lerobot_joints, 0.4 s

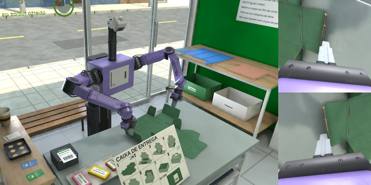R joints 121 58 44 108 -46 -67 52, 480 -235 70, 0 30 -95, 0 95 30, 0. L joints 124 57 41 108 -45 -65 51, 481 233 70, 0 -30 -95, 0 95 -30, 0. Torso joints 764. Base. Camera 1353 -1212 1001, -58 69 -44, 75 66 5
{"right_j1.pos": 121.4, "right_j2.pos": 58.1, "right_j3.pos": 44.0, "right_j4.pos": 107.9, "right_j5.pos": -45.5, "right_j6.pos": -66.9, "right_j7.pos": 52.1, "right_grip.pos": 0, "left_j1.pos": 123.7, "left_j2.pos": 56.6, "left_j3.pos": 41.1, "left_j4.pos": 108.1, "left_j5.pos": -44.6, "left_j6.pos": -65.0, "left_j7.pos": 51.2, "left_grip.pos": 0, "t1.pos": 764.0, "forward.pos": 0.0, "left.pos": 0.0, "turn_left.pos": 0.0}

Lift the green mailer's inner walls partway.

{"right_j1.pos": 123.8, "right_j2.pos": 51.8, "right_j3.pos": 43.5, "right_j4.pos": 108.8, "right_j5.pos": -46.8, "right_j6.pos": -68.5, "right_j7.pos": 59.8, "right_grip.pos": 0, "left_j1.pos": 125.7, "left_j2.pos": 50.1, "left_j3.pos": 41.0, "left_j4.pos": 108.7, "left_j5.pos": -45.7, "left_j6.pos": -66.1, "left_j7.pos": 58.1, "left_grip.pos": 0, "t1.pos": 764.2, "forward.pos": 0.0, "left.pos": 0.0, "turn_left.pos": 0.0}
